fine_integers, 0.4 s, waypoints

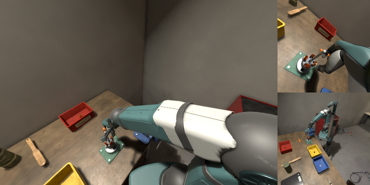R 314 303 1060, -11 -3 -99, 73 67 -10, 20, tips 15 22 124, 15 71 125, 7 44 74. Base. Camera 24 164 1597, 77 -8 -64, -10 -99 0
31413,30288,105992,-12321,-27891,1079,2006,1506,2247,12401,1537,7105,12522,663,4402,7449,0,0,0

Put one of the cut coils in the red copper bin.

30430,30302,102119,-12095,-27958,1212,2018,1524,2243,12398,1532,7122,12524,661,4402,7460,-4,0,1
